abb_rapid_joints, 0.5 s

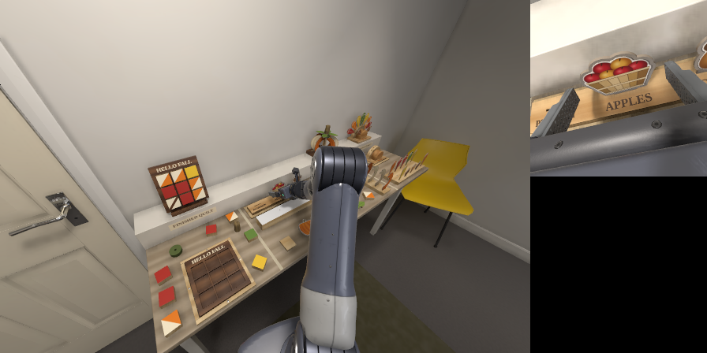R joints 23 45 88 90 32 -116, 661 -126 82, 78 25 -57, 30 -95 0, 108. Torso joints 419. Base. Camera 26 130 664, 78 -21 -59, -26 -96 0
MoveAbsJ [23.0,44.6,87.7,89.7,32.2,-115.9], vmax, fine, tool0;
g_MoveTo 108.1;
Set_torso [419.3];
Set_base [0.0,0.0,0.0];

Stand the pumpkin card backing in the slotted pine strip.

MoveAbsJ [27.1,34.1,93.5,61.0,33.7,-91.0], vmax, fine, tool0;
Set_base [-0.1,-0.1,0.0];
